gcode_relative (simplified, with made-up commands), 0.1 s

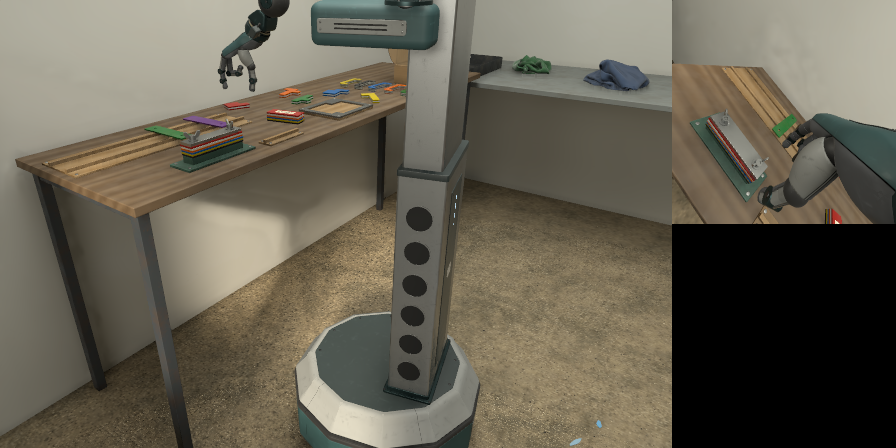R 435 1 1040, 0 0 -100, 100 -3 0, 44, tips 15 7 124, 17 90 125, 6 43 75. Base. Camera -330 1194 1325, 34 -83 -45, -93 -38 -1

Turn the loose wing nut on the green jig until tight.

G91 G1 X-0.1 Y0.0 Z2.4 A0.0 B0.0 C0.0 S43.3
M100 (base) 0.1 0.0 0.0
